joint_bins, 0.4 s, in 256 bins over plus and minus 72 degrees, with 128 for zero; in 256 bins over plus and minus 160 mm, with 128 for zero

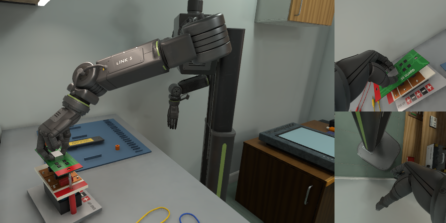R joints -58 10 -3 131 3 -72 -75, 87 -249 804, -5 -60 -80, 10 79 -60, 81, tips 13 -10 103, 18 89 104, 3 90 105, -11 90 102, -24 88 86. L joints 53 89 -74 102 46 -52 75, 458 533 1005, 2 0 -100, -76 -65 -1, 15, tips 13 -24 104, 20 -52 106, 5 -52 105, -9 -36 47, -18 -35 43. Torso joints 842. Base. Camera 220 1046 1285, -6 -95 -31, -100 5 3

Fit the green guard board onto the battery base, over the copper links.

128 128 128 128 128 128 128 255 128 128 128 128 128 128 128 128 128 128 128 128 128 128 128 127 127 128 127 127 129 129 2 127 128 127 128 128 128 128 128 128 128 128 128 128 128 128 128 128 128 128
